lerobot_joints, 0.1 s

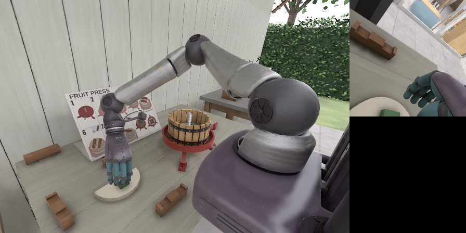R joints 26 75 59 94 146 -67 56, 414 152 832, 4 11 -99, -95 32 -1, 49, tips 15 15 124, 21 78 125, 4 79 126, -12 79 122, -28 81 109. Torso joints 717. Base. Camera 30 362 1233, 58 -70 -41, -75 -66 6
{"j1.pos": 26.5, "j2.pos": 75.1, "j3.pos": 58.9, "j4.pos": 94.1, "j5.pos": 145.6, "j6.pos": -67.4, "j7.pos": 56.5, "grip.pos": 51, "thumb_x.pos": 14.7, "thumb_y.pos": 14.7, "thumb_z.pos": 124.4, "index_x.pos": 21.1, "index_y.pos": 78.1, "index_z.pos": 125.4, "middle_x.pos": 3.7, "middle_y.pos": 78.7, "middle_z.pos": 125.5, "ring_x.pos": -12.5, "ring_y.pos": 78.8, "ring_z.pos": 121.6, "little_x.pos": -27.6, "little_y.pos": 81.2, "little_z.pos": 109.0, "t1.pos": 716.6, "forward.pos": 0.0, "left.pos": 0.0, "turn_left.pos": 0.0}

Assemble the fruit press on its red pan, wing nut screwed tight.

{"j1.pos": 31.0, "j2.pos": 75.9, "j3.pos": 60.1, "j4.pos": 97.8, "j5.pos": 145.2, "j6.pos": -60.2, "j7.pos": 66.0, "grip.pos": 51, "thumb_x.pos": 14.8, "thumb_y.pos": 14.8, "thumb_z.pos": 124.4, "index_x.pos": 21.1, "index_y.pos": 78.1, "index_z.pos": 125.4, "middle_x.pos": 3.7, "middle_y.pos": 78.8, "middle_z.pos": 125.5, "ring_x.pos": -12.4, "ring_y.pos": 79.0, "ring_z.pos": 121.6, "little_x.pos": -27.5, "little_y.pos": 81.2, "little_z.pos": 108.9, "t1.pos": 717.3, "forward.pos": 0.1, "left.pos": -0.2, "turn_left.pos": 0.0}
